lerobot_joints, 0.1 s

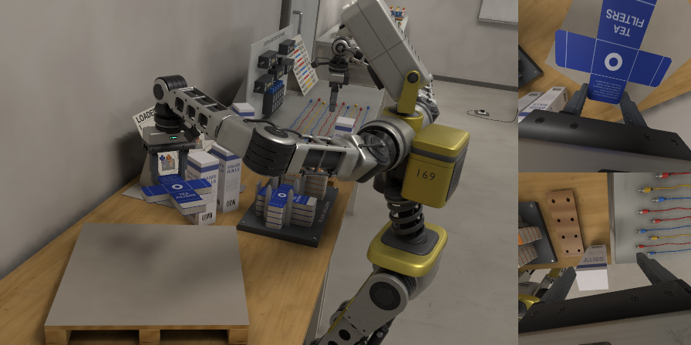R joints 111 74 -94 93 -83 106 -4, 410 -429 243, 0 0 -100, 40 -92 0, 110. L joints 128 69 -117 84 -79 100 -16, 433 453 244, 0 1 -100, 47 88 1, 56. Torso joints 430. Base. Camera -298 1323 771, 45 -80 -40, -85 -52 9
{"right_j1.pos": 111.4, "right_j2.pos": 74.3, "right_j3.pos": -93.9, "right_j4.pos": 93.2, "right_j5.pos": -83.2, "right_j6.pos": 106.3, "right_j7.pos": -4.0, "right_grip.pos": 100, "left_j1.pos": 127.9, "left_j2.pos": 69.4, "left_j3.pos": -117.4, "left_j4.pos": 84.4, "left_j5.pos": -78.8, "left_j6.pos": 99.6, "left_j7.pos": -15.6, "left_grip.pos": 50, "t1.pos": 429.8, "forward.pos": 0.0, "left.pos": 0.0, "turn_left.pos": 0.0}

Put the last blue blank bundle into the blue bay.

{"right_j1.pos": 111.5, "right_j2.pos": 74.2, "right_j3.pos": -93.8, "right_j4.pos": 93.1, "right_j5.pos": -83.1, "right_j6.pos": 106.5, "right_j7.pos": -4.1, "right_grip.pos": 100, "left_j1.pos": 131.4, "left_j2.pos": 66.9, "left_j3.pos": -117.9, "left_j4.pos": 91.2, "left_j5.pos": -74.5, "left_j6.pos": 100.6, "left_j7.pos": -0.5, "left_grip.pos": 38, "t1.pos": 428.5, "forward.pos": 0.0, "left.pos": 0.0, "turn_left.pos": 0.0}
